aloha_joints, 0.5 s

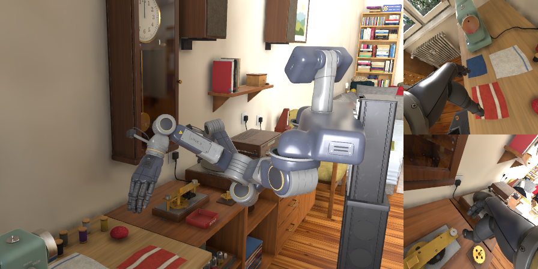R joints -27 52 45 97 -60 -81 31, 557 -360 214, 27 -9 -96, 34 -92 18, 38, tips 15 20 124, 24 73 126, 6 74 125, -10 40 66, -21 39 59. L joints -45 77 56 81 -95 -100 59, 534 211 248, 12 -11 -99, 3 -99 11, 96, tips 15 12 123, 21 -106 124, 4 -106 125, -13 -107 122, -28 -104 102. Torso joints 518. Base. Camera -1 1128 709, 34 -91 -24, -94 -35 2
[-0.793, 1.340, 0.980, 1.414, -1.650, -1.743, 1.035, 1.00, 0.015, 0.012, 0.123, 0.021, -0.106, 0.124, 0.004, -0.106, 0.125, -0.013, -0.107, 0.122, -0.028, -0.104, 0.102, -0.475, 0.903, 0.792, 1.696, -1.042, -1.417, 0.548, 0.40, 0.015, 0.020, 0.124, 0.024, 0.073, 0.126, 0.006, 0.074, 0.125, -0.010, 0.040, 0.066, -0.021, 0.039, 0.059, 0.518, 0.000, 0.000, 0.000]

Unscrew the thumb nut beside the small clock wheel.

[-0.794, 1.338, 0.980, 1.412, -1.650, -1.743, 1.038, 1.00, 0.015, 0.012, 0.123, 0.021, -0.106, 0.124, 0.004, -0.106, 0.125, -0.013, -0.107, 0.122, -0.028, -0.104, 0.102, -0.529, 0.621, 0.871, 1.745, -0.773, -1.186, 0.528, 0.42, 0.015, 0.020, 0.124, 0.024, 0.074, 0.126, 0.006, 0.075, 0.125, -0.011, 0.040, 0.066, -0.021, 0.039, 0.059, 0.518, 0.000, 0.000, 0.000]
